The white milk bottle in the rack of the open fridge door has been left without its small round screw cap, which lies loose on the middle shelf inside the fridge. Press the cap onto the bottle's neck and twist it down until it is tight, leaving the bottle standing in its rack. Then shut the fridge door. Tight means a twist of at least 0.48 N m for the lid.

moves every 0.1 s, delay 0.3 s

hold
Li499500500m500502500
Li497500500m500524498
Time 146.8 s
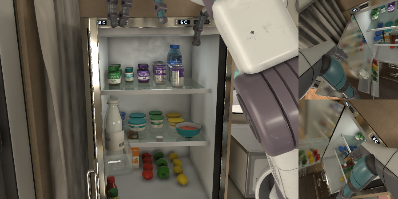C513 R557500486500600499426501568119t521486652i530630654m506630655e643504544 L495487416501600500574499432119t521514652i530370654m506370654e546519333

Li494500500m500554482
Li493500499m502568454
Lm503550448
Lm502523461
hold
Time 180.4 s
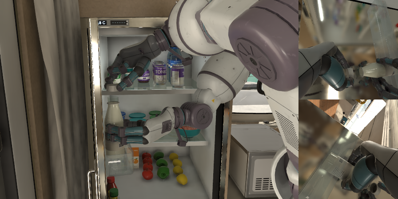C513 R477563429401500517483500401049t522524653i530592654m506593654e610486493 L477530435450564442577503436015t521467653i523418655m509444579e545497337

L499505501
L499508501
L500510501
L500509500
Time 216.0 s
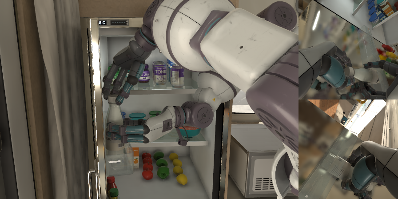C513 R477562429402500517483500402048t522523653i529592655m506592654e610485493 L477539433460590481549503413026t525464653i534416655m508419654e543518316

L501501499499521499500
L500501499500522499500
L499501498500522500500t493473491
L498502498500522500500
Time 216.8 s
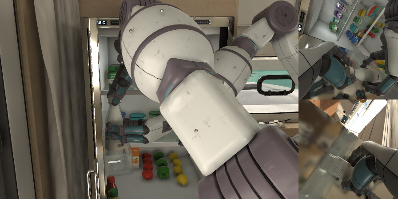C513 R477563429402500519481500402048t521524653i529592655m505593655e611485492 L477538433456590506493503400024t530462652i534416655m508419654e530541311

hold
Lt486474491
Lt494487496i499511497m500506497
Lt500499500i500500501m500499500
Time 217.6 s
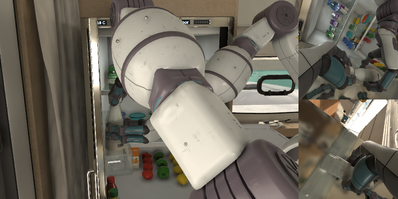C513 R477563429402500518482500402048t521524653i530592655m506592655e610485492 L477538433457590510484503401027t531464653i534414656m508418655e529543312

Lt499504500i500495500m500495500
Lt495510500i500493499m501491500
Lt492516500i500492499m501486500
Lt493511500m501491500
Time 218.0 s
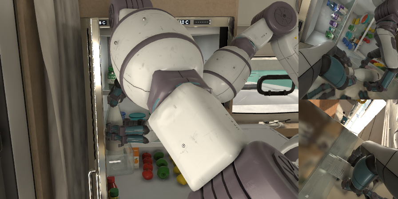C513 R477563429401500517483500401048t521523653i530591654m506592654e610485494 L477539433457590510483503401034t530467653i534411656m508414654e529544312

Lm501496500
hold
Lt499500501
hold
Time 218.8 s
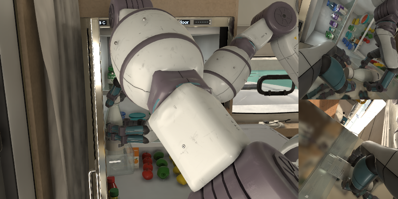C513 R477563428401500517483500401048t521523653i530591654m506592654e610485494 L477539433457590510483503401055t522480654i534404655m509404654e529544312

L508486501499497501500i500501500m500501500
Rt499500500i500501500m500501500 L510485501500494502500
Ri500501500m500501500 L511488500500492504500t499499500
Rt499496500i500505500m500505500 L512491499499489505500m500501500
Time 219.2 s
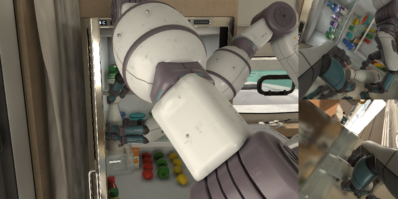C513 R477562429401500517483500401052t521521653i530593655m506593655e610485494 L479534433456589508486502401054t522479654i534405655m509405654e531539312

Rt500492500i500509500m500509500 L512493497498486507500t500498500i500502500m500501500
Rt501489500i500511500m500511500 L514494495498484507500t500497499
Rt501489500i500511500m500511500 L516495493497483508500t501493499i499504500m500503500
Ri500508500 L516495488497482508500t500499500i500501500m500500501
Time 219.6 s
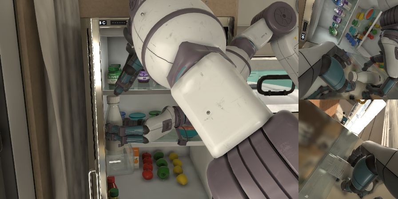C513 R477562428401500517483500401060t520517653i530598655m506598655e610485494 L483530432450586500500500400052t521479654i534406655m509406654e536533311

R502499500 L517495483497483507500t500497500i500502500m500502500
R509496501e505499509 L517495478496484505500t499501500
R518491501e511498521 L516495473495486504500t500498500i500502500
R529486503e519497533 L515495469495488503500t500493499i499505499m500504499
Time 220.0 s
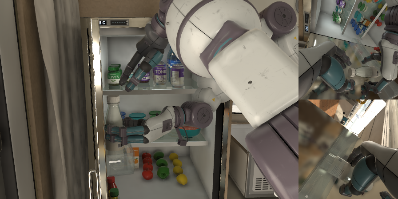C513 R477562429401500517483500401081t521507653i530609655m506608655e610485494 L489528427443580483525498403047t522475653i534408655m509407655e546526309

R537483504e524497539 L515495466495491501500t500498500i500503500m500503500e520503487
R542482505e526500545 L512496462495493499500t500499500m500501500
R542479506500501499500e529500544 L509496460496495498500t500495500i500503500m500503500
R536474516500508494500e541490528 L505498459497497496500t500499500i500501500m500502500
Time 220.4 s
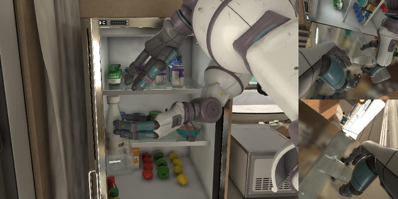C513 R488557430401500517483500401082t521507653i530609655m506609655e617484506 L495526414443576469542493409038t522470653i533412654m509410654e554524304

R529468527500514489500e556477506 L502499459497499494500t500498500i500502500
R525468528500515487500e559474492 L501499461497500493500t500492498i500505499m500505499
R523472525500514488500e553477487 L500499465498501494500t500500501i500501500m500502500
R522476526499514489500e543487496 L499499469499501494500t500498500i500501500
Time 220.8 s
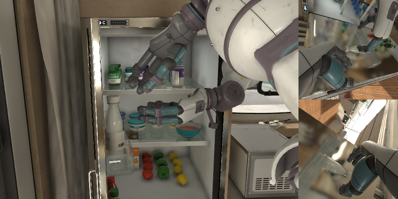C513 R504545439405509529472503404082t521507653i530609655m506609655e634480517 L498525395449578463545487412035t522469653i534414655m509413654e556533298

R523476529498514489500e536496510 L495500469499502493500t500504501i500498501m500499501e499518493
R524478532498514489500e531502520 L492501468499503491500t500500501i500501500m500502500e509511492
R528476534497514489500e532503522 L489500466501503490500t500498500m500501500e513508490
R533477535496514488500e530507526 L487501462502503489500t499500500i500501500m500500501e517505490
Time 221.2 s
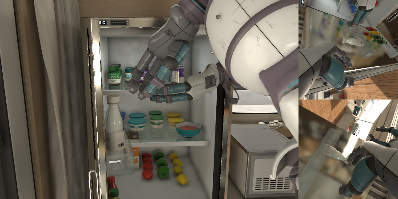C513 R513536448412521543457507410082t521507653i530609655m506609655e652475518 L498525383454581463542483411031t522467653i534416654m509415654e555543294

R538479534496513489500e525515536 L483502461505504489500t500497499i500504500m500503500e513505492
R540483534495511489500e516524546 L478504463506504489500i500501500m500501500e513501494
R540488535494509490500e510532553 L471505471509503488500t501488498i499504499m500505498e503503498
R540491536493508491500e507538554 L466507479510502488500t500500501i500502500m500502500e489508502
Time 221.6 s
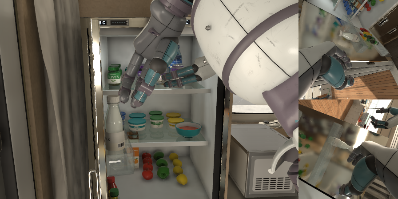C513 R529526465427536558442511419082t521507653i530609655m506609655e664479530 L492526366466590471533482407028t521466653i534418655m509417655e561546290

R541495535493507491500e505543554 L462510488512501489500t500498501i500504501m500504501e478515505
R544496532493505492500e506545550 L461510494514500491500t499500501i501503501m500503501e475517506
R548498529492503492500e518540541 L463511501516499492500i500504500m500505500e474518507
R551500527492502492500e533532530 L467511508516498493500t500495499i500503499m500503499
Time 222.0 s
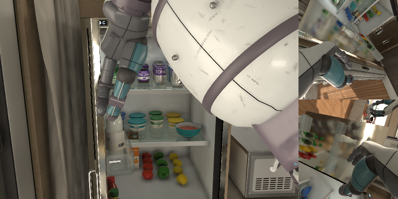C513 R547522480437550559436511424082t521507653i530609655m506609655e669494553 L479529359481597487528493404021t521462653i533421655m509420655e557550291

R553502525492501492500e541528523 L471511516516498495500t500499500m500501500
R553504524492501491500e541528520 L473511522516498497500m500501500
R552505524491500490500e541529517 L476512528516498497500
R551507523491499490500e541531515 L479514532515498497500
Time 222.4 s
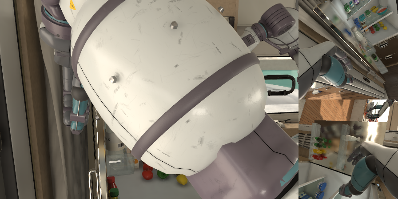C513 R568523490443562554437509423082t521507653i530609655m506609655e681509568 L466534364491599510530513406013t521458653i533425654m509424654e547558294

R551506521492499490500e540530512 L486513534514500498500
R553506520493499490500e538530509 L492512535513501499500
R554504519494499489500e536527506 L499511535512503499500
R554503519495500489500e535525503 L502510535511504498500
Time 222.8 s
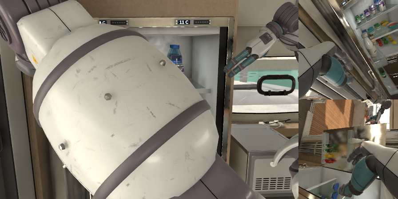C513 R587525499449572547439508421082t521507653i530609655m506609655e699522574 L458538377495596528533528410014t521459653i534425654m509425654e542565295

R553503520495500489500e533525501 L504509529508504498500
R550503520496500490500e531525500 L504509521505504499500
R534500514497500493500 L504503511503503500500
R516500506
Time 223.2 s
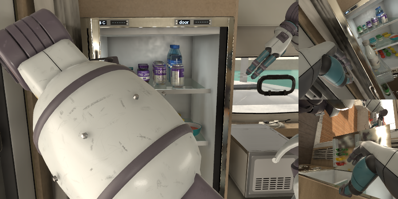C513 R612528508459582540442511419082t521507653i530609655m506609655e714535576 L459543393500590543529541413014t521459653i534425654m509425654e541568295

hold
hold
L498501500
hold
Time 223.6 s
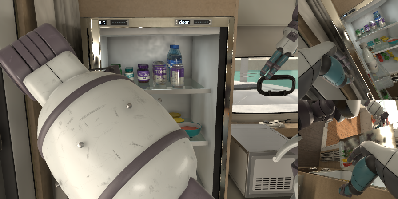C513 R619528510463585538442511419082t521507653i530609655m506609655e721539576 L460543394501590544527543414014t521459653i534425654m509425654e541569295

hold
R501500502 L501499501
hold
hold
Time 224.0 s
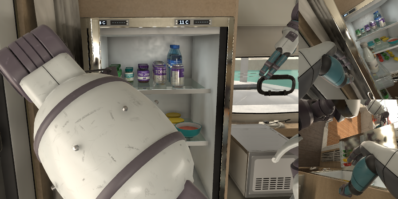C513 R619528510464585539442512419082t521507653i530609655m506609655e720539576 L460543395501590544527543414014t521459653i534425654m509425654e541569295

hold
R520500510499500497500 L503500501
R541500520498499495500 L508500502
R552499527496499495500e536530494 L518499505500499500500
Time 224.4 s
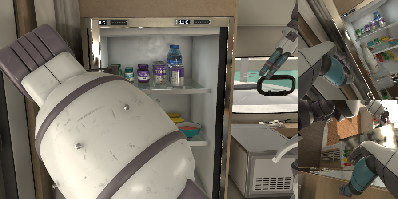C513 R618528511464585539442512419082t521507653i530609655m506609655e720539576 L460543395501590544527543414014t521459653i534425654m509425654e541569295

R550498528496498496500 L526497507499498499500
R539498524496498497500 L531498507499497499500
R523498519497498499500 L532500508499497498500
R509499510 L536501510500496498500
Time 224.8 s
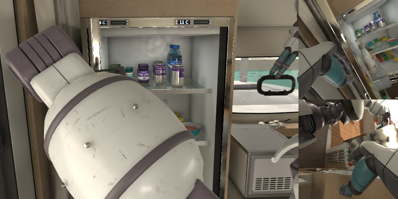C513 R639528522468588534445511417082t521507653i530609655m506609655e732550574 L467543397501590544530541414014t521459653i533425654m509425654e545568293

L539501512500495498500
R500500500500500499500 L543499514499494497500
L545499517499494497500e531487490
L547499521500495497500i500500501e530486491
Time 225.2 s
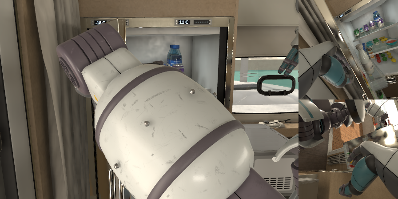C513 R642527525468589532446510416082t521507653i530609655m506609655e737555573 L481544400500590543535540415014t521459653i533425654m509425654e556565287

L547499523500495497500
R501500500 L545499524500494497500
L543500525500494497500
L541499526500494497500e522480500
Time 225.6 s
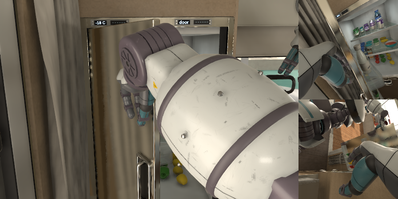C513 R643527525468589532446510416082t521507653i530609655m506609655e737555573 L500543408500591541544537418014t521459653i533425655m509425654e568559284

L540500529500494496500e521475502
L540500531501494496500i500500499e520472504
L539498533501494497500e519469506
L538499534501494497500e519464510
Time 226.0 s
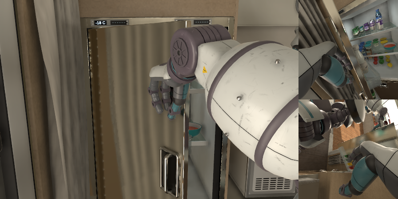C513 R642527525468589532446510416082t521507653i530609655m506609655e737555573 L517544419500592540553534422014t521459653i533425655m509425654e578550284

L536500535501495496500e511467512
L534500537501495496500e504468514
L531500538501494497500e499466518
L530499540501494497500e492466520
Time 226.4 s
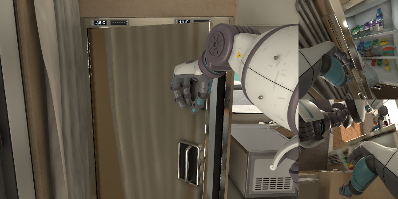C513 R643527525468589532446510416082t521507653i530609655m506609655e737555573 L533543432501592540562531427014t521459653i533425654m509425654e585535288

L530499541502494496500e483467523
L529500542502494496500i501499501e480465528
L526499543502494497500e483462532
L524499544501495496500e484459538
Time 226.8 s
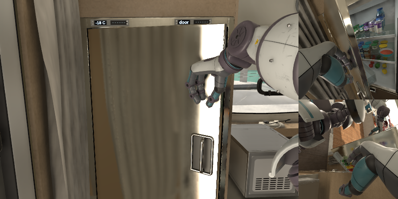C513 R643527525468589532446510416082t521507653i530609655m506609655e737555573 L546544448501592540569528434014t521459653i533425654m509425654e583519297

L523500546501495496500e484459542
L521499546502494496500e483460546
L519500546502494497500e482462549
L516499545502495497500e484465549
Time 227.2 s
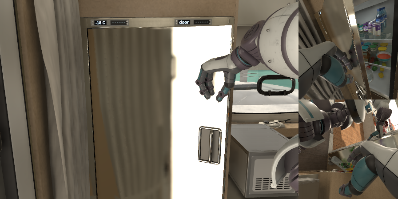C513 R643527525468589532446510416082t521507653i530609655m506609655e737555573 L556544466501592540576525441014t521459653i534424655m509425654e578502312

L514500543502495496500i499500500e485470550
L512500540502495496500e484476548
L510500536502495497500e482481545
L507500533501496498500e484484541
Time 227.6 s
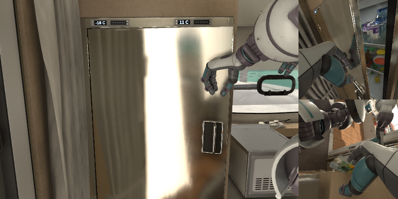C513 R643527525468589532446510416082t521507653i530609655m506609655e737555573 L564543485502591542582522448014t521459653i534424655m509425654e572486333

L506500530501497498500e477490539
L505500526501497498500e467497538
L503500524502497498500i501500500e462503536
L502500522501497498500e463505534
